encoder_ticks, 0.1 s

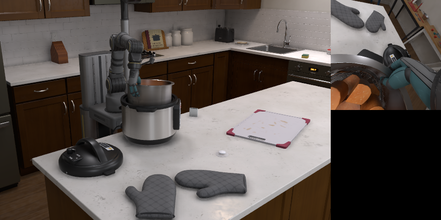R joints 13 10 -6 83 -7 76 50, 463 -133 265, -10 39 -92, 37 -84 -39, 3, tips 15 37 101, 18 52 107, 2 53 109. Torso joints 597. Base. Camera 1816 -1118 753, -72 61 -33, 65 76 0
2194,2158,1979,2987,1965,2916,2619,3,15,37,101,18,52,107,2,53,109,597,0,0,2048

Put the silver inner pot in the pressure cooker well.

2217,2190,1973,2968,2017,2941,2587,0,18,66,83,15,20,90,5,29,97,598,0,0,2048
